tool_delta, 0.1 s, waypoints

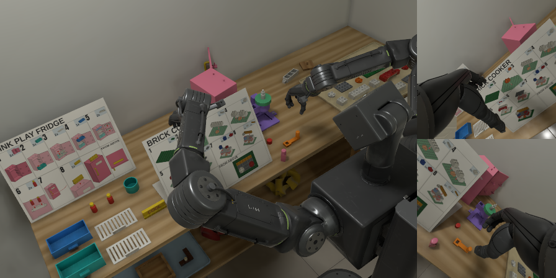R 208 974 1102, 1 100 0, -59 0 81, 39, tips 13 13 105, 20 65 105, 6 65 105, -8 34 55, -18 33 50. L -145 839 883, 0 100 0, 54 0 -84, 81, tips 13 10 103, 18 -89 104, 3 -90 105, -11 -90 102, -24 -88 86. Base. Camera 1178, -7 70 71, 99 10 0

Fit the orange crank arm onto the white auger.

R505528590500500508501t500500500i500499500m500500500r500500499l500500499 L500501499500500500500 B499501500
